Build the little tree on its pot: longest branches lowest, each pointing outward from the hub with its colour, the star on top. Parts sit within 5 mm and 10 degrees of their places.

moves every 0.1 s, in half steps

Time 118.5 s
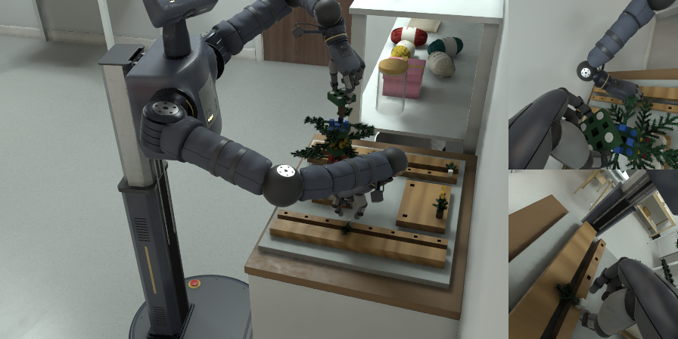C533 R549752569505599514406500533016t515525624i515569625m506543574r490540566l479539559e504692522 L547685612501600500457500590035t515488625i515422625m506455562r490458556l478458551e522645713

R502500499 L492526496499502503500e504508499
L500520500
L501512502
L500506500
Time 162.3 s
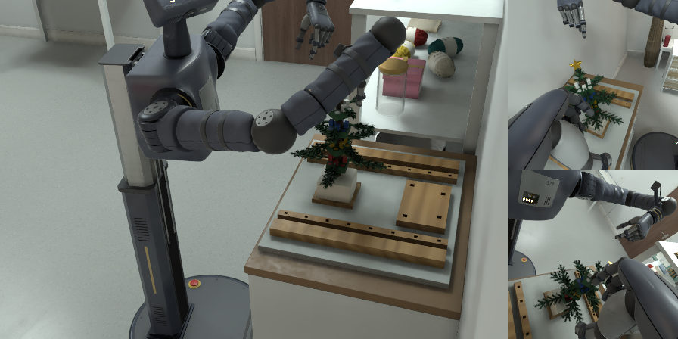C533 R547663572498600507462493592041t515508624i515586625m507543574r490540566l479539560e501654518 L526671659462591482457500590042t515492624i515415626m506457574r490459566l478460560e489657747

R499502485
hold
hold
hold
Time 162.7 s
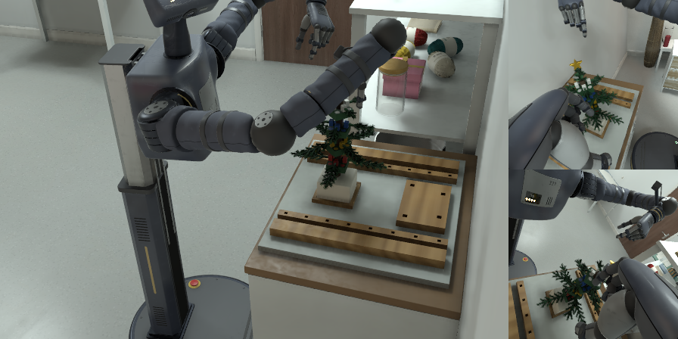C533 R547663571498600507462493592041t515508624i515586625m507543574r490540566l479539560e500655517 L526671659462591482457500590042t515492624i515415626m506457574r490459566l478460560e489657747

hold
hold
hold
hold
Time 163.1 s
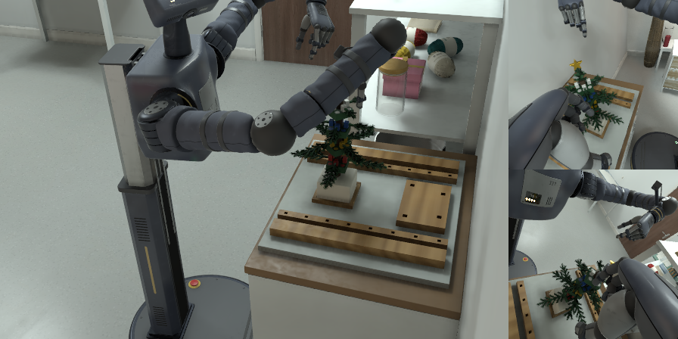C533 R547663571498600507462493592041t515508624i515586625m507543574r490540566l479539560e500654517 L526671659462591482457500590042t515492624i515415626m506457574r490459566l478460560e489657747

hold
hold
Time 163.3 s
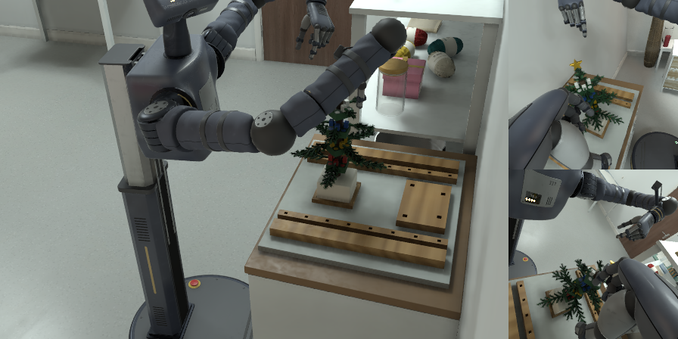C533 R547663572498600507462493592041t515508624i515586625m507543574r490540566l479539560e500654517 L526671659462591482457500590042t515492624i515415626m506457574r490459566l478460560e489657747

R500500500
done
